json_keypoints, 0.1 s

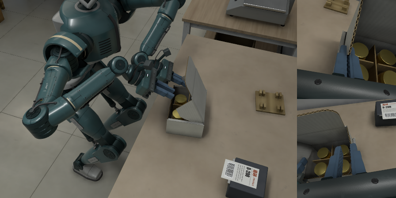R 469 -217 213, 85 23 -48, 26 -96 1, 15. L 478 -47 117, 88 20 -43, 23 -97 2, 2. Base. Camera 688 -973 1001, -26 64 -72, 92 38 1
{"right": {"points": [367.2, -244.1, 270.5, 464.0, -199.7, 212.6, 473.3, -233.6, 212.8]}, "left": {"points": [372.6, -70.7, 168.7, 480.7, -57.6, 117.0, 475.6, -36.0, 116.6]}, "base": [0.0, 0.0, 0.000]}

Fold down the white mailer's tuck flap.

{"right": {"points": [369.0, -248.8, 330.2, 458.7, -198.5, 266.3, 470.1, -228.5, 266.6]}, "left": {"points": [372.0, -70.9, 168.1, 480.8, -58.4, 117.7, 475.3, -35.3, 117.3]}, "base": [0.1, -0.2, 0.000]}
